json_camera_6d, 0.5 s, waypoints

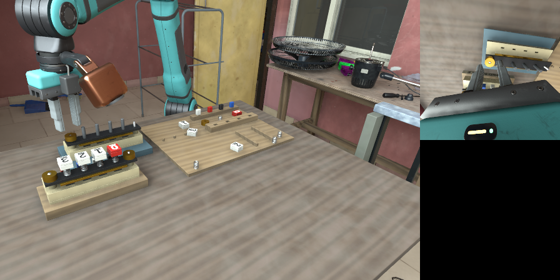R -314 -39 672, -5 88 47, 56 -36 74, 30. Camera 402, 5 -88 -47
{"arm": {"position": [-0.314, -0.039, 0.672], "rotation": [-0.826, -0.299, 0.478, 0.562, -0.361, 0.744], "gripper": 0.030}}

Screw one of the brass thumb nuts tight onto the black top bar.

{"arm": {"position": [-0.314, -0.031, 0.676], "rotation": [-0.820, 0.234, -0.522, -0.570, -0.412, 0.711], "gripper": 0.030}}
